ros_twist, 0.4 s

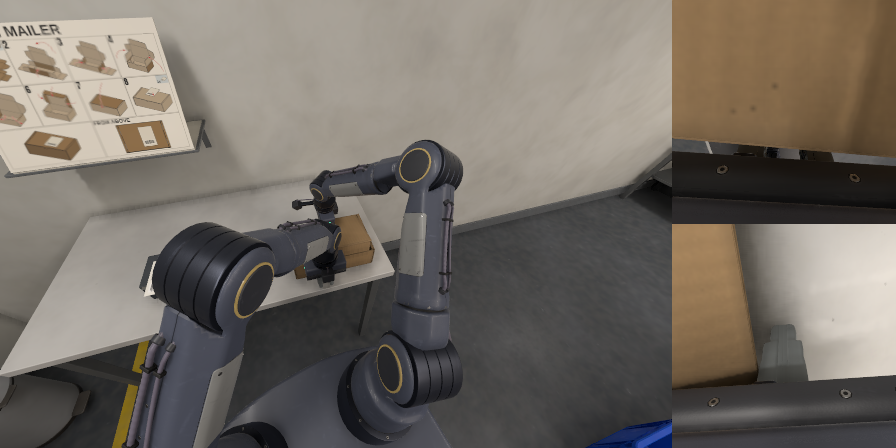R 577 -251 31, 23 -4 -97, 95 -18 24, 0. L 366 -162 19, 0 0 -100, -19 -98 0, 22. Base. Camera 42 -36 666, 60 -30 -74, -45 -90 0

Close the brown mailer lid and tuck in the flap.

right_twist: {linear: {x: -0.001, y: 0.000, z: 0.000}, angular: {x: 0.00, y: 0.00, z: 0.00}}
right_gripper: {position: 0.004}
left_twist: {linear: {x: -0.001, y: -0.001, z: 0.001}, angular: {x: 0.00, y: 0.00, z: 0.00}}
left_gripper: {position: 0.022}
cmd_vel: {linear: {x: 0.000, y: 0.000}, angular: {z: 0.000}}
